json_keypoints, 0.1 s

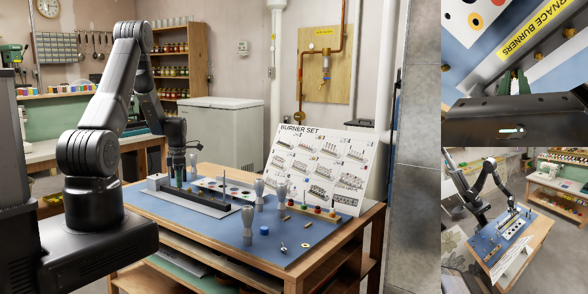R 518 208 66, 0 0 -100, -56 -83 0, 14. Base. Camera -365 -853 524, 71 67 -22, 68 -73 -2
{"arm": {"points": [518.1, 208.7, 185.8, 527.4, 222.3, 65.8, 508.7, 194.5, 65.8]}, "base": [0.0, 0.0, 0.000]}

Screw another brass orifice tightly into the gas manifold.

{"arm": {"points": [517.7, 208.5, 181.7, 527.1, 219.5, 61.7, 507.8, 196.9, 61.8]}}
